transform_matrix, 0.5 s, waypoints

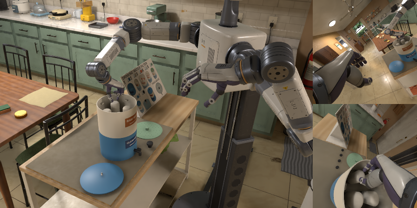R 514 -221 1105, 0 -1 -100, -91 -42 0, 11, tips 15 28 125, 15 65 126, 6 44 74, -10 40 67, -21 39 60. L 394 429 1432, 30 -28 -91, -66 63 -41, 50, tips 15 -14 125, 21 -79 125, 4 -79 125, -13 -80 121, -27 -82 110. Base. Camera 722 1020 1776, -29 -82 -49, -95 32 3
right matrix: 0.419 -0.908 -0.002 0.514 -0.908 -0.419 -0.005 -0.221 0.004 0.004 -1.000 1.105; gripper: 0.011; thumb: 0.015 0.028 0.125; index: 0.015 0.065 0.126; middle: 0.006 0.044 0.074; ring: -0.010 0.040 0.067; little: -0.021 0.039 0.060
left matrix: -0.690 -0.659 0.299 0.394 -0.724 0.630 -0.282 0.429 -0.002 -0.411 -0.912 1.432; gripper: 0.050; thumb: 0.015 -0.014 0.125; index: 0.021 -0.079 0.125; middle: 0.004 -0.079 0.125; ring: -0.013 -0.080 0.121; little: -0.027 -0.082 0.110
base: 0.000 0.000 0.000

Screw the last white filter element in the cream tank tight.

right matrix: -0.074 -0.997 -0.002 0.514 -0.997 0.074 -0.004 -0.221 0.004 0.001 -1.000 1.088; gripper: 0.012; index: 0.015 0.066 0.126; ring: -0.010 0.041 0.066
left matrix: -0.690 -0.659 0.299 0.394 -0.724 0.630 -0.282 0.428 -0.002 -0.410 -0.912 1.432; ring: -0.013 -0.080 0.122
